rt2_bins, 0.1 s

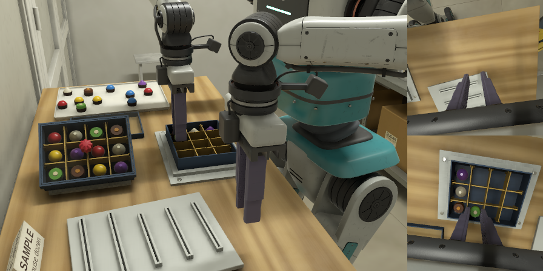R 373 -24 48, 0 0 -100, 15 99 0, 25. L 385 339 87, 0 0 -100, 16 99 0, 28. Base. Camera 647 807 475, -33 -83 -45, -93 37 0

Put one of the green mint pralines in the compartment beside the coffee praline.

0 128 128 128 128 128 128 182 128 128 128 128 128 128 199 128 128 128
